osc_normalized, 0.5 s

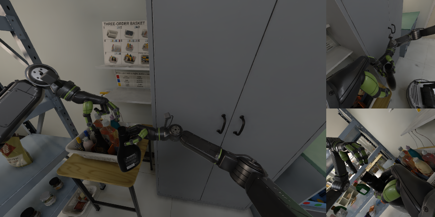R 467 111 1091, -53 84 -7, 85 53 1, 29, tips 14 24 124, 20 67 125, 4 68 125, -13 70 122, -28 69 109. L 472 169 1180, -33 -23 -91, -56 83 0, 69, tips 15 -5 124, 24 -89 126, 6 -89 125, -10 -40 66, -22 -39 60. Base. Head -7 30. Camera 115 -9 1436, 86 -11 -50, -12 -99 0

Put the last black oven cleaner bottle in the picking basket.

[0.000, -0.007, 0.001, -0.001, -0.001, 0.005, 0.71, 0.000, 0.000, 0.000, 0.000, 0.000, 0.000, 0.000, 0.000, 0.000, 0.000, 0.000, 0.000, 0.000, 0.000, 0.000, 0.028, -0.269, 0.378, -0.004, -0.013, -0.299, -0.45, 0.000, 0.000, 0.000, 0.000, 0.000, 0.000, 0.000, 0.000, 0.000, 0.000, 0.000, 0.000, 0.000, 0.000, 0.000, 0.000, 0.000, 0.000, 0.000, 0.000]
